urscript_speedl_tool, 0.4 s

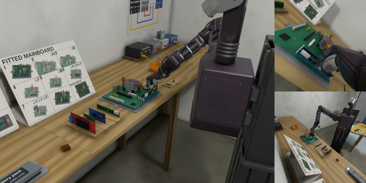R 104 605 1269, -1 100 0, -83 -1 55, 0, tips 13 34 104, 19 44 105, 6 44 104, -9 36 48, -19 35 43. Base. Camera 651, 2 43 90, 100 -5 0

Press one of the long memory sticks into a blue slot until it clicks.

speedl(in_tool([0.000, 0.004, -0.029, 0.00, 0.00, 0.00]), a=5)
rq_move(255)
set_thumb([-0.004, -0.001, -0.001])
set_index([0.002, 0.002, 0.002])
set_middle([0.000, 0.000, 0.000])
set_ring([0.000, 0.000, 0.000])
set_little([0.000, 0.000, 0.000])
set_base([0.000, 0.000, 0.000])
